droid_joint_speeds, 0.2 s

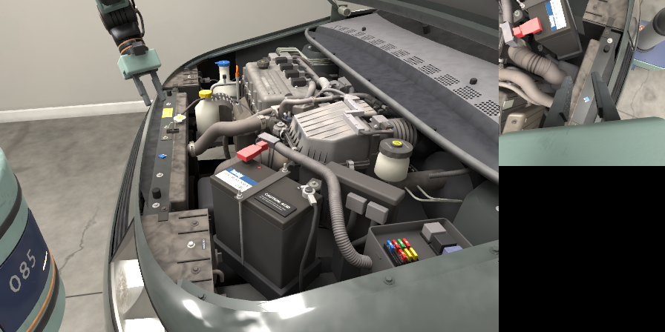R joints -60 59 17 86 -44 70 -20, 302 475 910, 30 -48 -82, -87 -50 -3, 28. Torso joints 225. Camera 414 -361 1240, 11 84 -53, 99 -15 -2

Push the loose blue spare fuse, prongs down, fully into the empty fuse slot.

[-0.28, -0.02, -0.12, 0.37, -0.75, -0.33, -0.30, 0.65, 0.000]
